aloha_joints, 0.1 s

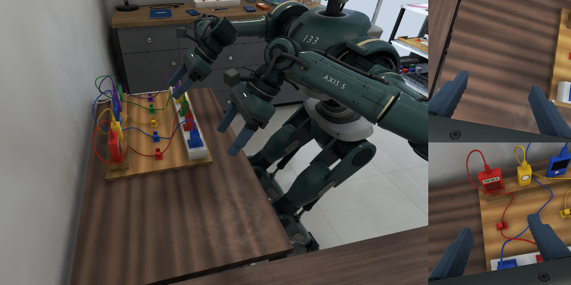R joints 89 9 -75 100 47 -101 -99, 519 32 233, 70 1 -71, 0 -100 -1, 70. L joints 116 75 -95 126 84 -83 -129, 438 305 236, 50 0 -86, 0 -100 0, 77. Torso joints 291. Base. Camera 592 777 614, -20 -76 -62, -97 25 0
[2.021, 1.310, -1.653, 2.196, 1.459, -1.457, -2.251, 0.70, 1.558, 0.165, -1.311, 1.753, 0.812, -1.756, -1.734, 0.64, 0.291, 0.000, 0.000, 0.000]

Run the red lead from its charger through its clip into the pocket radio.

[2.017, 1.310, -1.652, 2.196, 1.458, -1.457, -2.251, 0.70, 1.638, 0.181, -1.267, 1.784, 1.078, -1.836, -1.687, 0.70, 0.290, 0.000, 0.000, 0.000]
